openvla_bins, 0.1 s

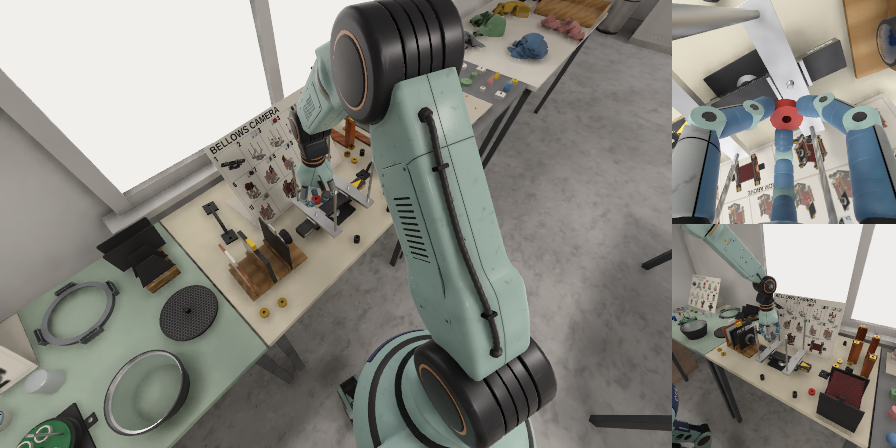R -55 -75 809, 0 56 83, -99 -14 10, 23, tips 0 -18 146, 18 11 146, -18 10 146. Base. Camera 771, 0 -56 -83

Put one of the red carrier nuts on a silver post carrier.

127 132 134 128 127 127 15 128 128 128 128 128 128 128 128 128 128 128 128
